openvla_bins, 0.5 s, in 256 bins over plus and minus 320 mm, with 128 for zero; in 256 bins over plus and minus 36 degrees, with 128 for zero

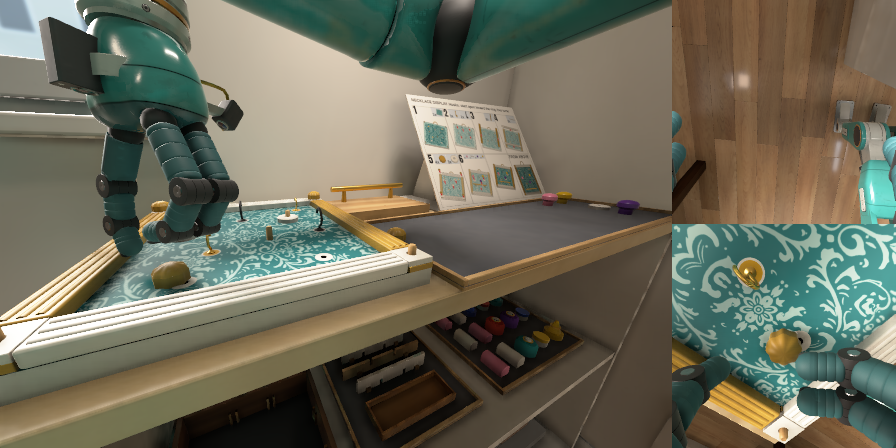R -143 15 184, -4 98 18, 93 11 -36, 43, tips 0 -45 149, 12 15 127, -12 15 127. L -457 -22 -36, -6 97 25, 91 -5 41, 126, tips 0 75 145, 12 -74 147, -12 -74 147. Base. Head -23 17. Camera 923, 0 -96 -30

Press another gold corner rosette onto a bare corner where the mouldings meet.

128 129 128 128 105 121 132 128 127 127 128 130 129 128 130 129 128 128 128 128 128 128 255 128 128 128 128 128 128 128 128 128 128 128 128 128 128
